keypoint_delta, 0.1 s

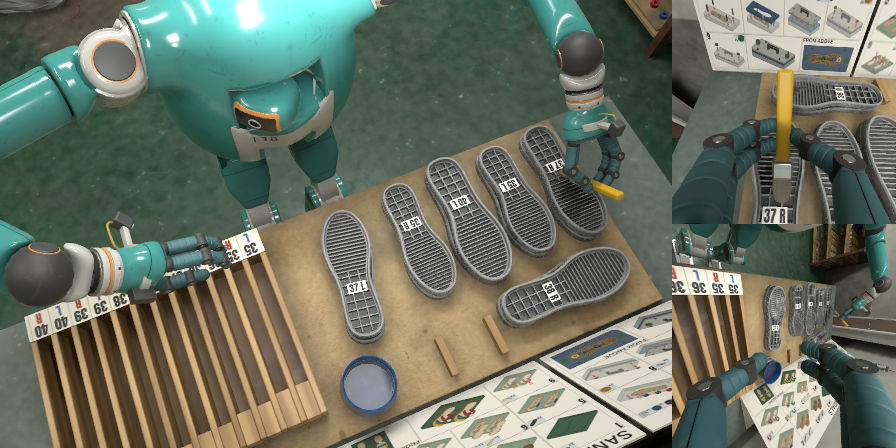R -198 810 265, 66 70 27, 64 -71 28, 36, tips 0 -27 146, 12 26 147, -12 26 147. L 448 978 475, 26 71 -66, -93 0 -37, 10, tips 0 13 145, 12 -14 146, -12 -13 146. Base. Camera 1118, -2 93 38, 100 2 0

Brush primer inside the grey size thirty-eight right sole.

R500500500503498501497504499t500500500i500500500m500500500 L479503566509501505490501498t500478490i500518492m500518492 B500500500
